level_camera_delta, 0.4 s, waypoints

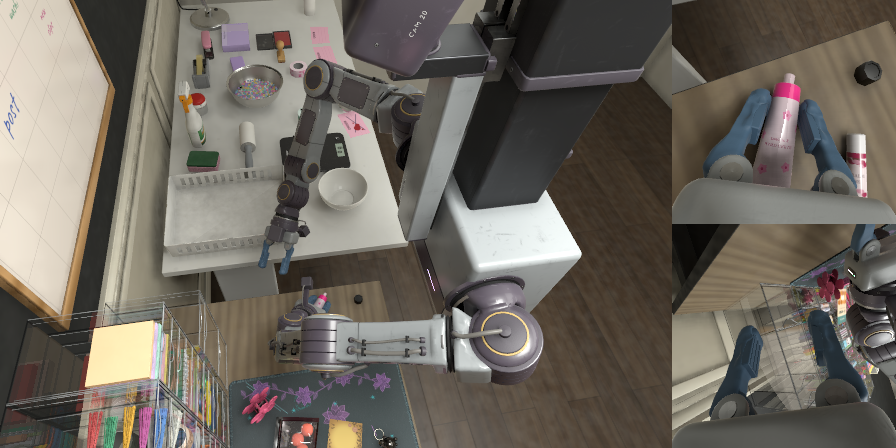R -126 932 538, -25 58 -77, 92 -10 -37, 40. L -14 1027 483, 32 66 67, 90 0 -44, 23. Base. Camera 1049, 2 81 58, 100 -3 0

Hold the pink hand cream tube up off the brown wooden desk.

R500500500 L490453490514477497498
